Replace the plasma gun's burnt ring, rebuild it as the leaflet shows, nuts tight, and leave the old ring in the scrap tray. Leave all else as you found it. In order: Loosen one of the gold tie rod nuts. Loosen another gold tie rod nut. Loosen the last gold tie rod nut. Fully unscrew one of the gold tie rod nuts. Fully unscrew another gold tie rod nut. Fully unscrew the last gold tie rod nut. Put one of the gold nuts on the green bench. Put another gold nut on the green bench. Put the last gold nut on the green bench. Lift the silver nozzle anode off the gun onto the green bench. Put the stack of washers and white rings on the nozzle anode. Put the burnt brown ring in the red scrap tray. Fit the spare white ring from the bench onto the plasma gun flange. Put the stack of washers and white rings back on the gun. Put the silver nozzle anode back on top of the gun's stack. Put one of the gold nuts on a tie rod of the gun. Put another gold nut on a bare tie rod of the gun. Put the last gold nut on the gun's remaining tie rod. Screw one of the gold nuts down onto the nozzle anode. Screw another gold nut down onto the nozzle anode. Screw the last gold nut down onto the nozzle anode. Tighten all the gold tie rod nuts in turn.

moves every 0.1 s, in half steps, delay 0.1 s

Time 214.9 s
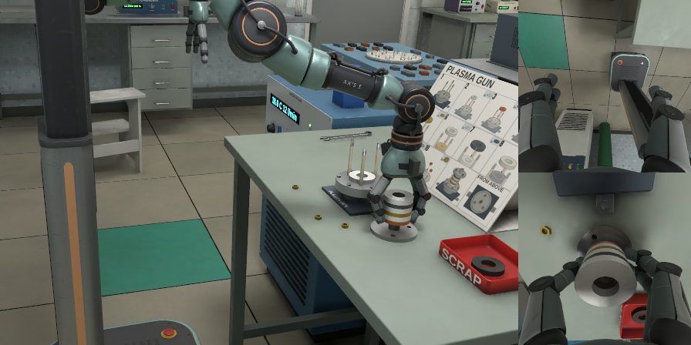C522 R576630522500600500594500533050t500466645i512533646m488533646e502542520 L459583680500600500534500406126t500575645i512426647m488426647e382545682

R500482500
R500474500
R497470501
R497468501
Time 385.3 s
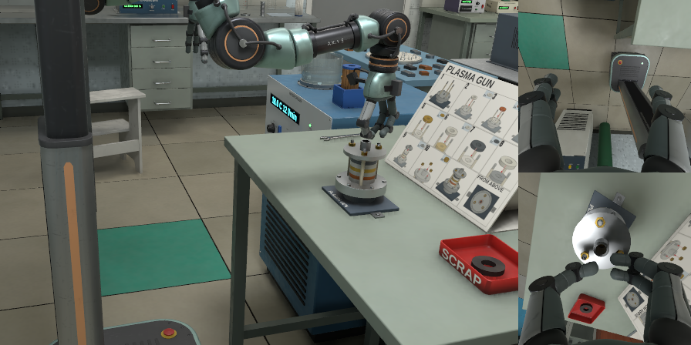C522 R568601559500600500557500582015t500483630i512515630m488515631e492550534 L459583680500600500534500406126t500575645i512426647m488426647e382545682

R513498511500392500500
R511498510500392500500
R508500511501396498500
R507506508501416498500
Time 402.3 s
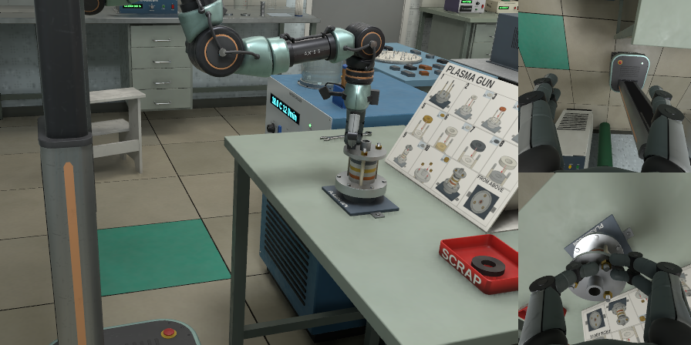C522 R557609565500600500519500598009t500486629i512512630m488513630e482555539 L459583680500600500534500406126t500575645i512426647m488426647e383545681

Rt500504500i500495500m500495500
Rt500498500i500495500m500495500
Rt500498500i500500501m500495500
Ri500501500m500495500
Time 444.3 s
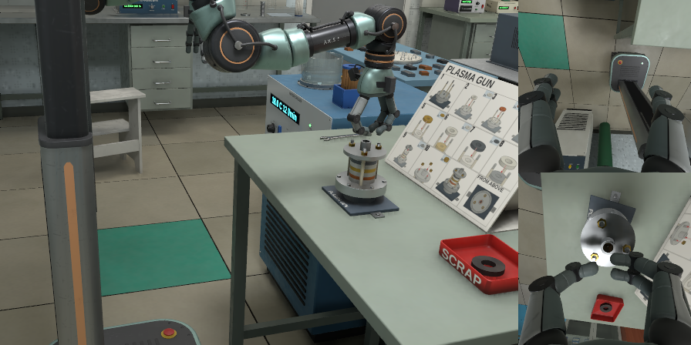C522 R562600560500600500576500565015t500483629i512515631m488515631e486553535 L459583680500600500534500406126t500575645i512426647m488426647e382545682

R471526528500482500500
R488530510500492500500
R496536503
R499530497
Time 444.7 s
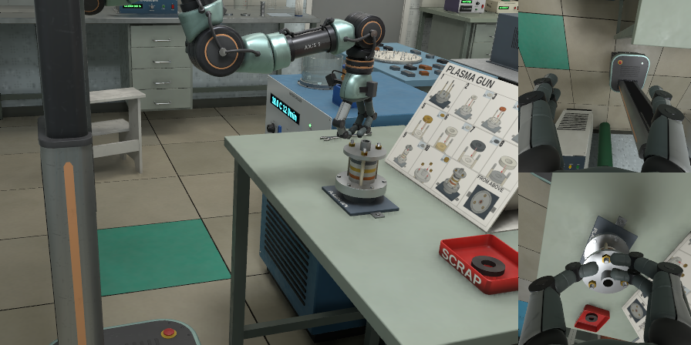C522 R557605566500600500567500574015t500483629i512515631m488515631e482555539 L459583681500600500534500406126t500575645i512426647m488426647e382545682

R499520497
hold
hold
hold
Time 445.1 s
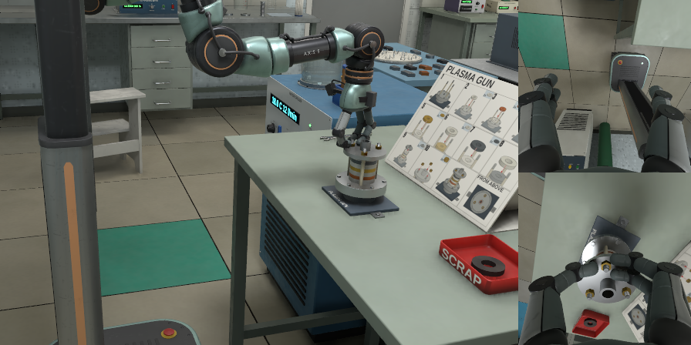C522 R557609565500600500567500574014t500483629i512515630m488515630e482555539 L459583680500600500534500406126t500575645i512426647m488426647e382545681

Rt500500501m500501501
Ri500501501
Rt500504501i500497501m500497501
Rt500505501i500496501m500496501
Rt500505500i500495500m500495500
R496504498t500504500i500495500m500495500
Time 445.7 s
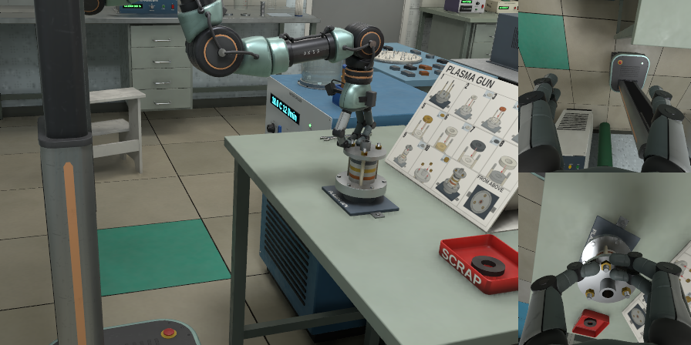C522 R557609566500600500567500574008t500487630i512512631m488512631e482555539 L459583680500600500534500406126t500575645i512426647m488426647e383545681

Rt500498500i500495500m500495500
Rt500498500i500495500m500495500
Ri500495500m500495500
Ri500501500m500499500
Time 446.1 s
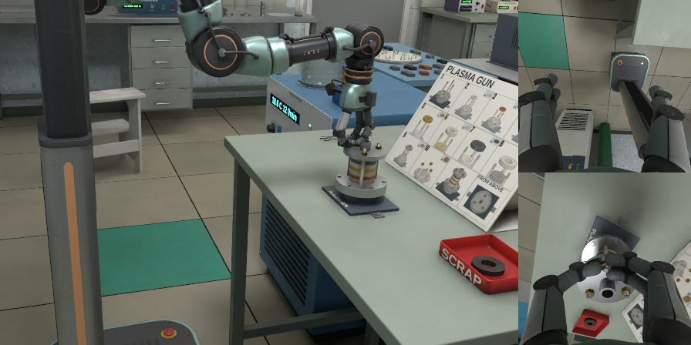C522 R557609566500600500567500574004t500486629i512507630m488508631e482555539 L459583680500600500534500406126t500575645i512426647m488426647e383545681

Rt500506497i500497498m500496498
Rt500512493i500493495m500492495
R495504496502506501500t500516490i500489493m500488493
R495502497500532500500m500488493
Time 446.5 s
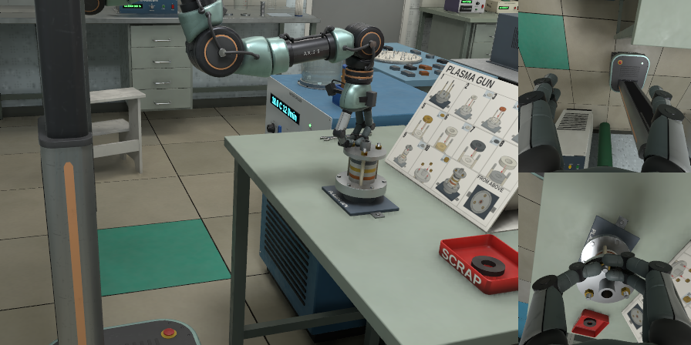C522 R557610566500600500567500574002t500488628i512505629m488508630e482555539 L459583680500600500534500406126t500575645i512426647m488426647e382545682

R495502497499556502500t500515491i500490494m500487493
R496504498499544502500
R496504498i500493496m500485491
R496504498502504501500i500495498
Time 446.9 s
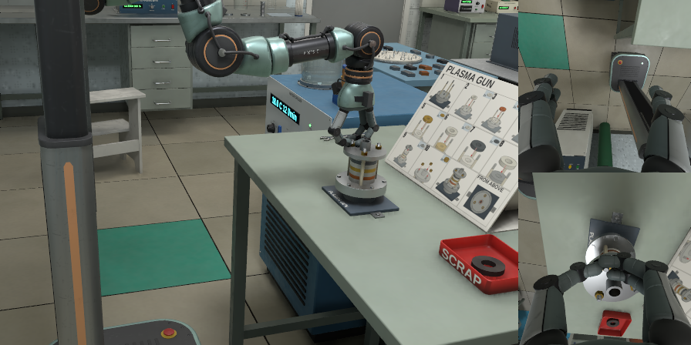C522 R557609566500600500585500553000t500489629i512501627m488510631e482555539 L459583680500600500534500406126t500575645i512426647m488426647e382545682

hold
hold
R496484498t500511493i500497499m500488493
R496464498t500504498i500499500m500496498
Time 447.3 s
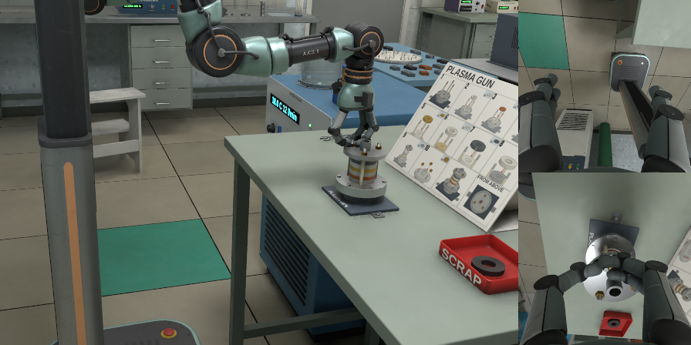C522 R557609565500600500585500553000t500489629i512501628m488510631e482555539 L459583680500600500534500406126t500575645i512426647m488426647e383545681

R503444495t500498500i500501499m500500499
R510438485t500492502i500509501m500508502
R530460461t500491502i500512502m500510502
R550484440t500494501i500512502
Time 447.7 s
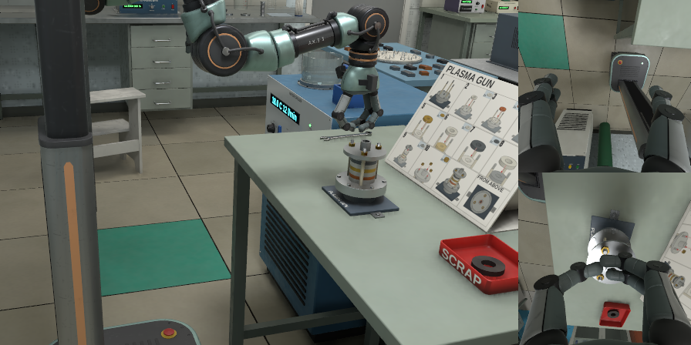C522 R559599563500600501585500552003t500488629i512504628m488510631e484554537 L459583680500600500534500406126t500575645i512426647m488426647e382545682

R552494439i500508502
R538496454
R519496476i500502501
hold
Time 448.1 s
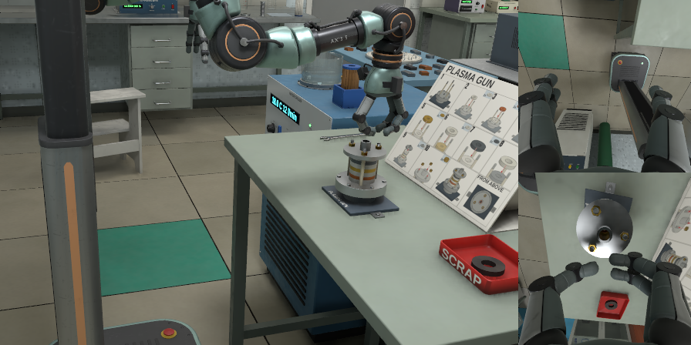C522 R569598552499600501585500552014t500483629i512514630m488515631e493549529 L460583680499600500534500406126t500575645i512426647m488426647e383545682

hold
Ri500501500
hold
hold
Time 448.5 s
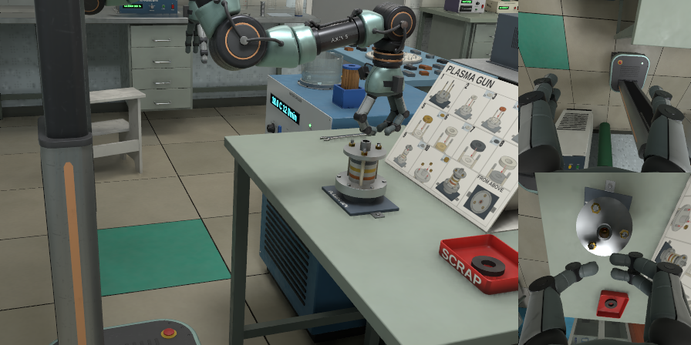C522 R568597552500600501585500552015t500483629i512515630m488515631e493549528 L459583680500600500534500406126t500575645i512426647m488426647e382545682

hold
hold
hold
hold
hold
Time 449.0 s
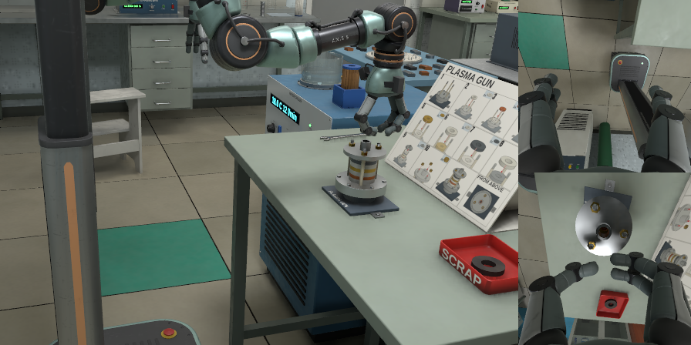C522 R569598552500600501585500552015t500483629i512515630m488515631e493549528 L459583680500600500534500406126t500575645i512426647m488426647e382545682

R495488496t500493500i500508500m500507499
R494478486t500485500i500516500m500516499
R483480458t500482506i500523511m500523510
R468488429t500482511i500516510m500516510
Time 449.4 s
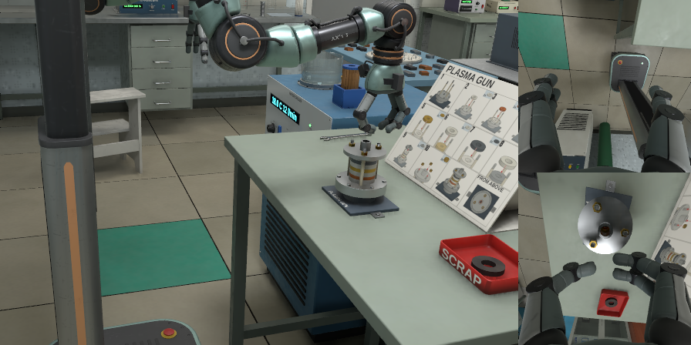C522 R568595551500600501585500552026t500478630i512521630m488521630e493549527 L459583680500600500534500406126t500575645i512426647m488426647e382545682

R459490406t500487511
R456490398i500506504m500506504
R465494421m500504503
R478496449t500499501i500503502
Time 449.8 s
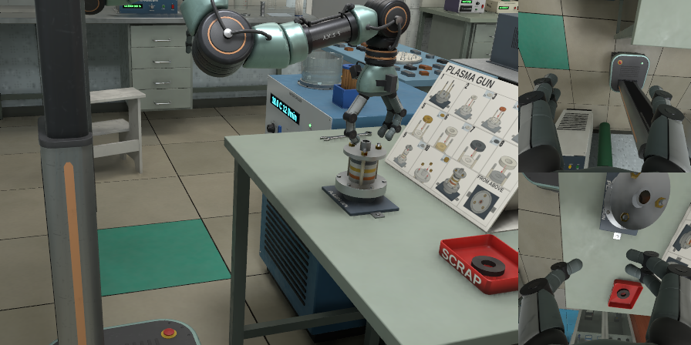C522 R559593530500600500585500552063t500459641i512539641m488539641e485543501 L459583680500600500534500406126t500575645i512426647m488426647e382545682

R491496478t500500499
R497496496
Rt500500499
hold
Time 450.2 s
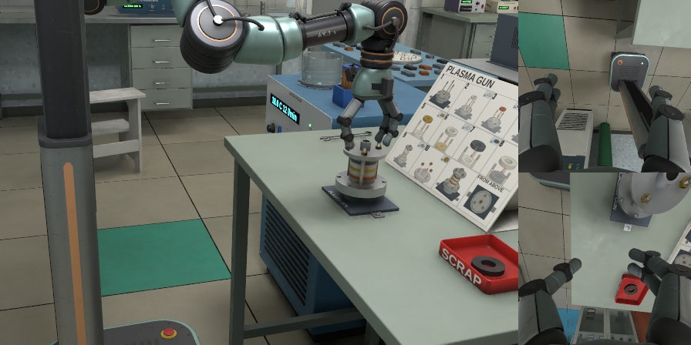C522 R558593526500600501585500552066t500458641i512541642m488541643e484541497 L459583680500600500534500406126t500575645i512426647m488426647e383545681

hold
hold
R496498498
R496498498
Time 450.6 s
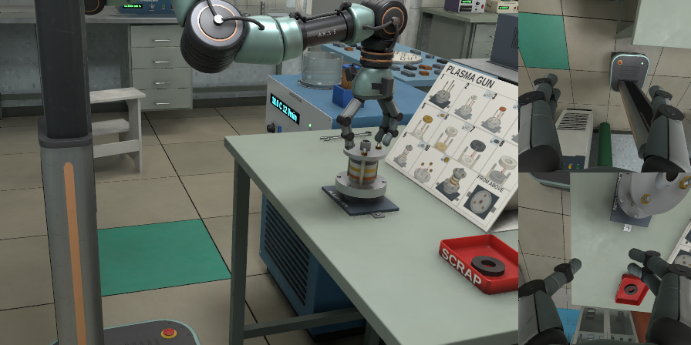C522 R558593526500600501585500552066t500458641i512541642m488541643e484541496 L459583680500600500534500406126t500575645i512426647m488426647e383545682

hold
hold
hold
hold
